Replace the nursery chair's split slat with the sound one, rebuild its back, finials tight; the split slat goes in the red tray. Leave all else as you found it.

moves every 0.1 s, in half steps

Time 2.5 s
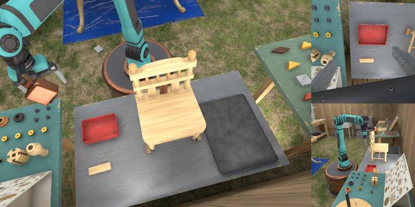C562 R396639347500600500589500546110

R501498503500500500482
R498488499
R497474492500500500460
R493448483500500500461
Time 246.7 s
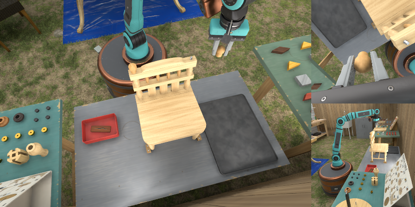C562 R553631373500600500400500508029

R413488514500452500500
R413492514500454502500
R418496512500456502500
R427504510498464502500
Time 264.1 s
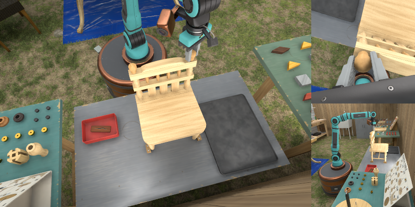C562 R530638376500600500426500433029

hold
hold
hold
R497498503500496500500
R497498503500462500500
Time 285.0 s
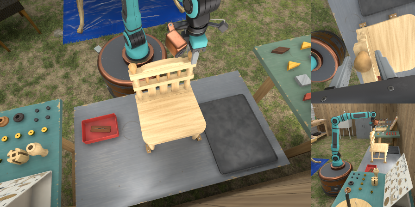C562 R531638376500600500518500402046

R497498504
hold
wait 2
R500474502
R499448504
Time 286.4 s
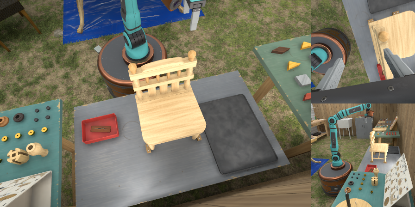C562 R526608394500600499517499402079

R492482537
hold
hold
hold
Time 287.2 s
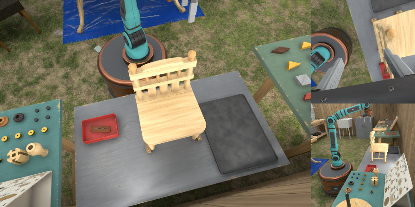C562 R526606398500600500517500402079

hold
hold
hold
hold
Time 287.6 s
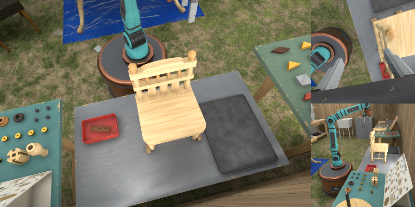C562 R526606398500600500517500402079

done
